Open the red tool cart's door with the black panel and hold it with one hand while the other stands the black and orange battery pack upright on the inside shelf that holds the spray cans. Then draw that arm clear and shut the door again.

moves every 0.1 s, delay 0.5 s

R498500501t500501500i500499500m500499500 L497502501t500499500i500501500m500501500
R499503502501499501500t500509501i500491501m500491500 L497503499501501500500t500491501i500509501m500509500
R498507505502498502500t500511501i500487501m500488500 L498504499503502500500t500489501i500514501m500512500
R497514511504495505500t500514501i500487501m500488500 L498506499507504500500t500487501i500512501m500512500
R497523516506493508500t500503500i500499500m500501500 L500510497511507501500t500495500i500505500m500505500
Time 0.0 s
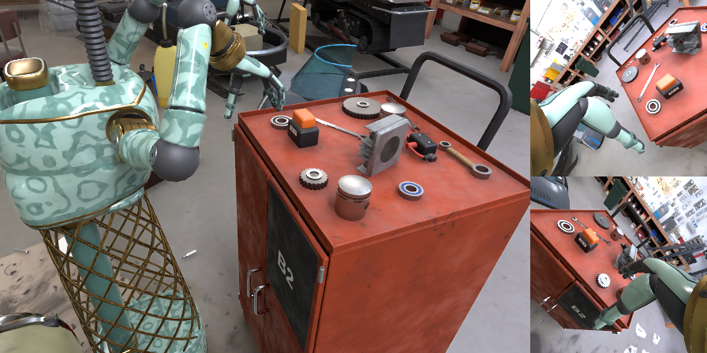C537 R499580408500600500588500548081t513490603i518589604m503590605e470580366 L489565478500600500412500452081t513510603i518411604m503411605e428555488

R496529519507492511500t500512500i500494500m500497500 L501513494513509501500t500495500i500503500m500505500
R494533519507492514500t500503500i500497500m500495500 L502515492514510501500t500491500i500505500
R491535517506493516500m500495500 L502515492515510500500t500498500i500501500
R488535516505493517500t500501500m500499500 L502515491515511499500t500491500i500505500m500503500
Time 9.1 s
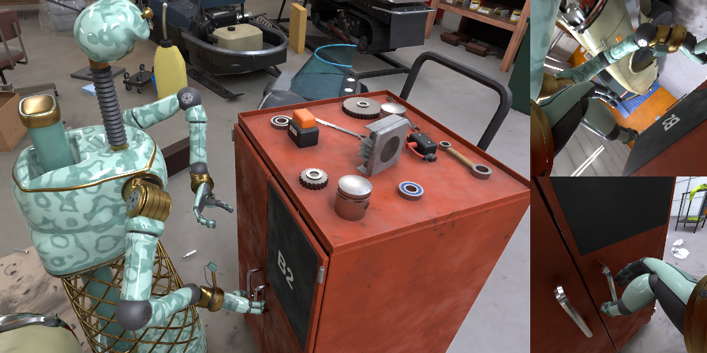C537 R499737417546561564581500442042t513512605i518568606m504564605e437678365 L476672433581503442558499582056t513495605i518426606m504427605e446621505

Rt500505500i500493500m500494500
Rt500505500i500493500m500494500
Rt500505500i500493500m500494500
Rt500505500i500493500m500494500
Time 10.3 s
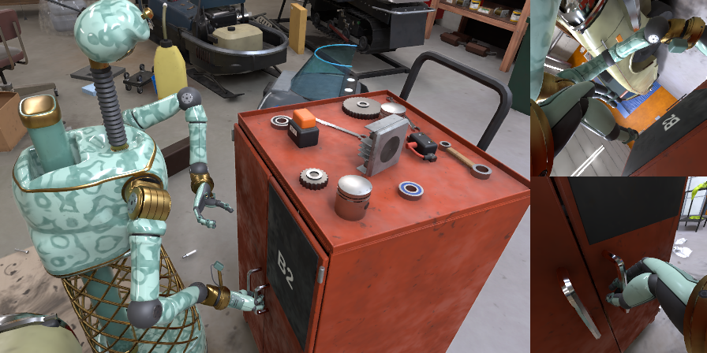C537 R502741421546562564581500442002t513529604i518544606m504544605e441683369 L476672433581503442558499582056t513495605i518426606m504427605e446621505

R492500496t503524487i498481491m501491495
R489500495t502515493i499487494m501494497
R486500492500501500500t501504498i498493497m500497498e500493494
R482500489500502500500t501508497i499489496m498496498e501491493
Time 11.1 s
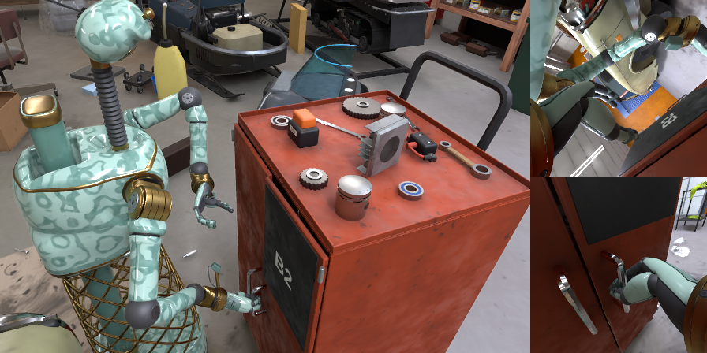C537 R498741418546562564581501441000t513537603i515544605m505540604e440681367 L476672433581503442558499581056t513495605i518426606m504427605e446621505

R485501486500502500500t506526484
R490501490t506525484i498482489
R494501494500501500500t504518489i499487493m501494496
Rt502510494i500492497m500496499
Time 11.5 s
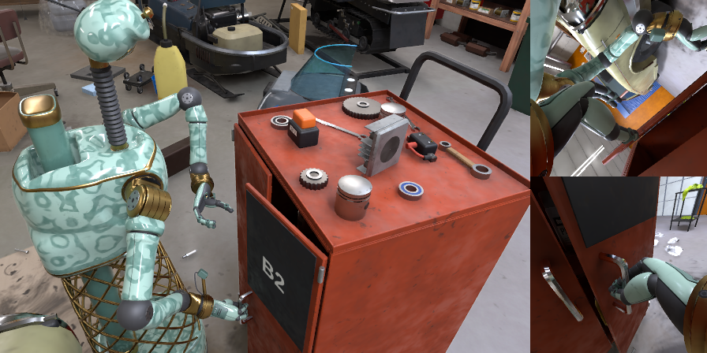C537 R489741411549562562578500438000t511540602i518539604m504539604e437676364 L476672433581503442558499581056t513495605i518426606m504427605e446621505

R498500500t501502497i501497499m499499500
Rt499495500i500501500m498501501
Ri497502501
Rt499495501i499503501m499503501 L498500499
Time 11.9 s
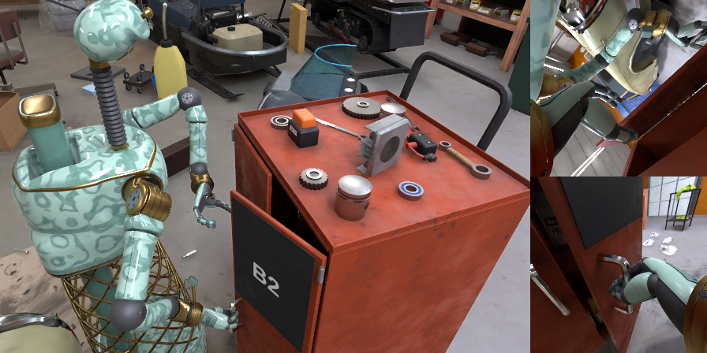C537 R485741406550562561577500436000t511541602i518539604m503539604e436674362 L476672433581503442558499581056t513495605i518426606m504427605e446621505

Rt499484503i501513503m498514504 L500501493499500500500
Rt499470504i501529502m497532504 L502501485499500499500e505511494
Rt500463502i501537500m500536501 L504502478499500499500e507519496
Rt500471499i500529498m501525498 L506503473499500499500e508524495
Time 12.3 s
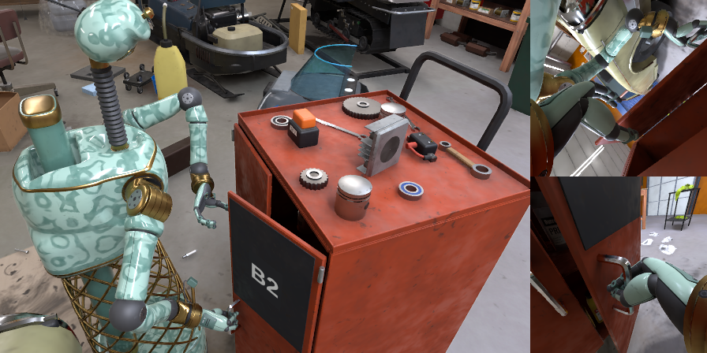C537 R485741405550561561577501436000t512537601i520541605m503540604e435674362 L476672433581504442558499582056t513495605i518426606m504427605e446621505

Rt501483498i498517497m503515497 L510502473499501499500e507524494
R499499499t501493499i497505498m502508498 L512501476499501499500e506525492
R495495495 L512501481e504520494
R489491489 L512500486e503516493
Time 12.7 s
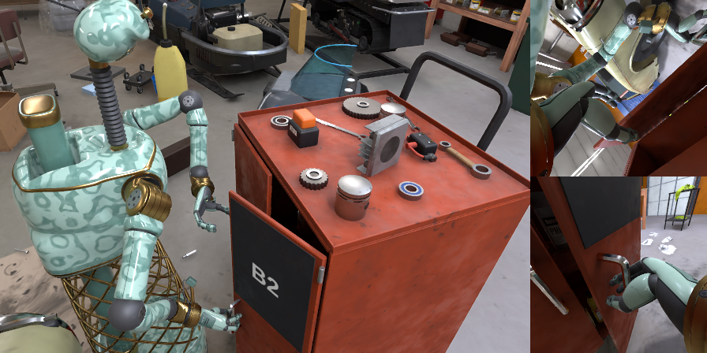C537 R485741405550562561577501436030t511518605i521560609m500560609e435674362 L477672428582502442558500582056t513495605i518426606m504427605e447623504

R484485481499499499500t501501501i499503499 L510500489e502512493
R483485479500496499500 L507500492e502510492
R490493485502490499500i500503498 L503500496
R499501490504485499500i500503498
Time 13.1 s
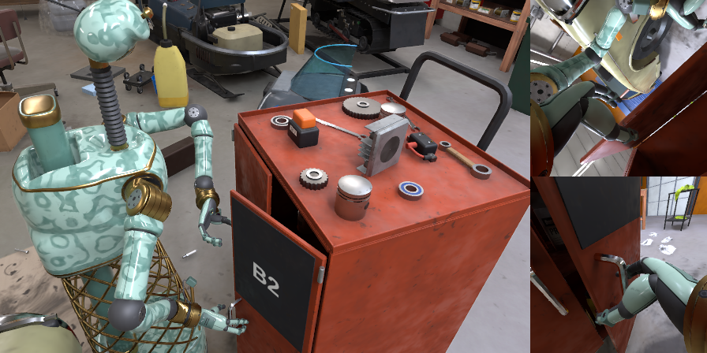C537 R484740404550562561577501436073t512495604i518580607m503582606e435673361 L483673416581500441559500581056t513495605i518426606m504427605e451635501

R503503494505483500500
R504501497505483503500
R505498497504483505500
R506496495502484507500
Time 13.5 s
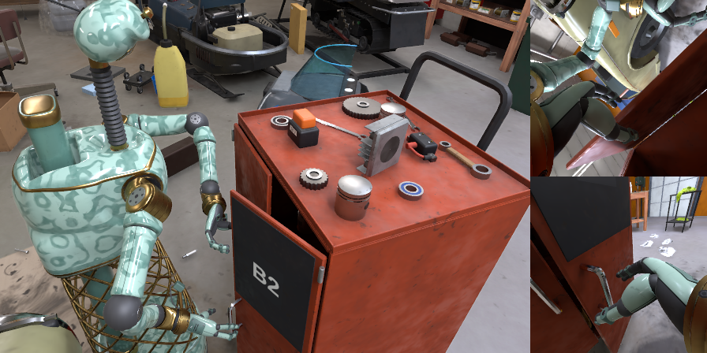C537 R479735397548561563580500440073t513496605i517579607m503583606e437665357 L487673412581500441559501581056t513495605i518426606m504427605e451639500

R507494493501485510500
R507493492500485511500
R507491491498486512500
R507489491497488512500
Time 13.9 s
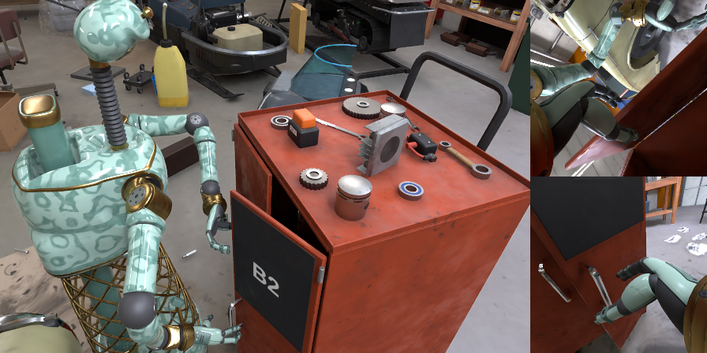C537 R480736395528557578592506462072t513496605i517579607m503583606e445661356 L487673412581500441559500581056t513495605i518426606m504427605e451639500

R507487493496488513500
R508484493495488513500
R508479493494489513500
R509473492494490513500
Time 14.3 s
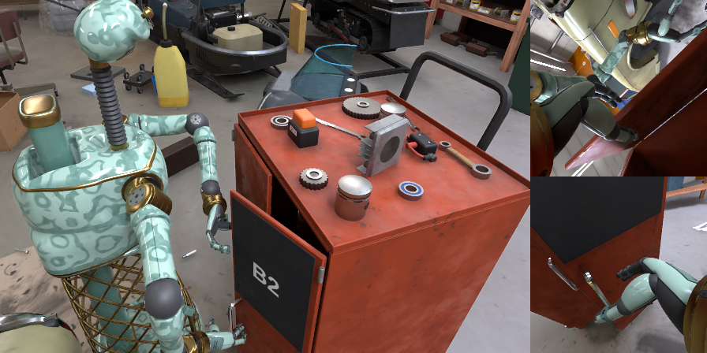C537 R483733391497558581596523487072t513496605i517579607m503583606e462650357 L487673412581500441559500581056t513495605i518426606m504427605e451639500

R511464490494490511500
R513456488494491509500
R513450488495494506500
R511448488496496503500e504473522
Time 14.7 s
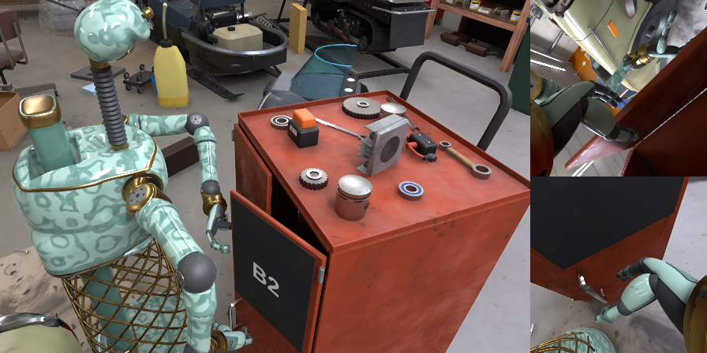C537 R485727388474561575592539500072t513496605i517579607m503583606e473642364 L487673412581500442558500581056t513495605i518426606m504427605e451639500

R508448490496497501500e498473518
R506447492496497499500
R505446494496497497500
R503446496496497496500
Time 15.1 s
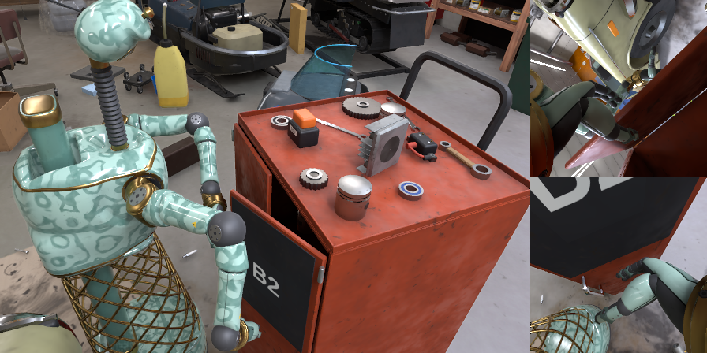C537 R491708381453563563583555508072t513496605i517579607m503583606e487626383 L487673412581500441559500581056t513495605i518426606m504427605e451639500

R501446498496498495500
R499446499496498494500e486476513
R497445500496498493500e483477511
R496445501496498492500e481479511
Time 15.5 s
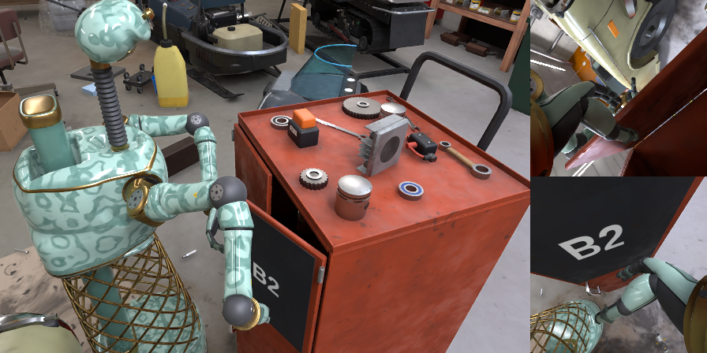C537 R495685377452567556584554507072t513496605i517579607m503583606e485613392 L487673412581500441559500581056t513495605i518426606m504427605e451639500

R495446502495499491500
R495446504496499490500
R496446507497499488500
R498448512497499488500 L497500500
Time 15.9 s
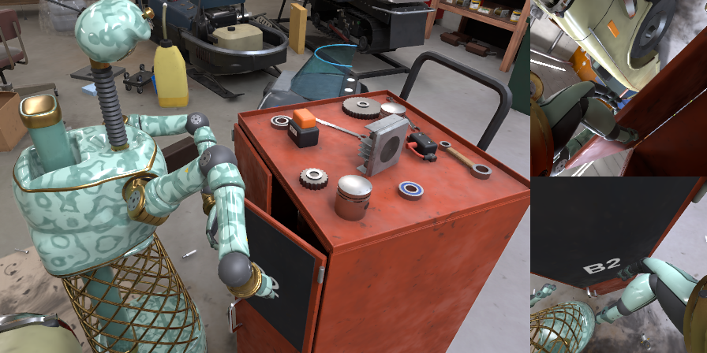C537 R496661376457576549588547505072t513496605i517579607m503583606e479601400 L487673412581500441559500581056t513495605i518426606m504427605e451639500

R503452520498497488500 L496500498
R510457528500495488500 L494500496500501500500e500506499
R516465534502494489500 L491500494e500508499
R520472540503493491500 L490500492500502500500e501509497
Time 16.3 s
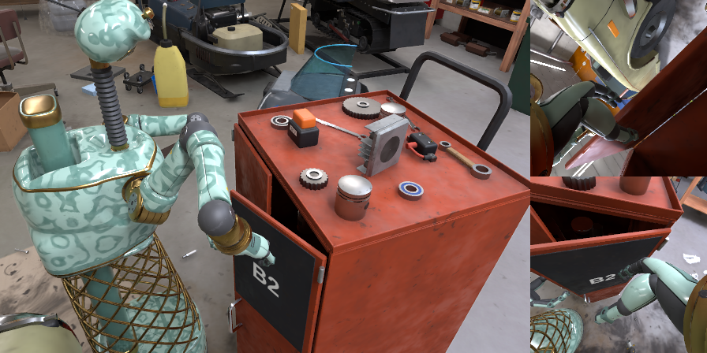C537 R495640377467584544593535503072t513496605i517579607m503583606e471595405 L487673412581500441559500581056t513495605i518426606m504427605e451639500

R522478543504492493500 L489500491500503499500e500510498
R523483545504491495500 L488500490500503500500e500512497
R524487547505491496500 L486500487500503500500e501508491
R524490548505491497500 L484500484500504500500e501509489
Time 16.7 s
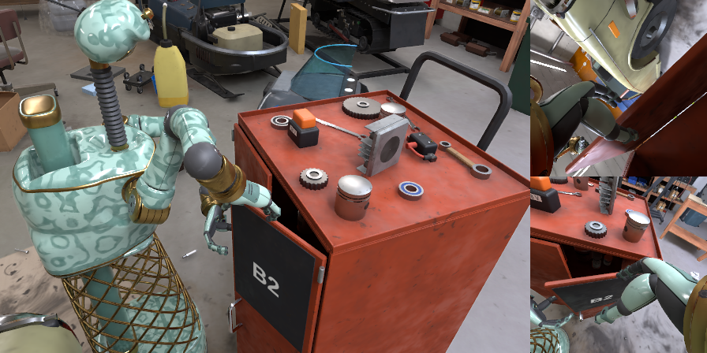C537 R498620386481589541598518506072t513496605i517579607m503583606e463590412 L486673411581500441559500581056t513495605i518426606m504427605e451640500

R523491548505491497500 L483499481500505500500e500515488
R522491549504492497500 L483500479500505500500t500499500e498521489
R522492549504493497500 L483500479500504500500e498518486
R521493549504493497500 L485500481500504500500e498515485
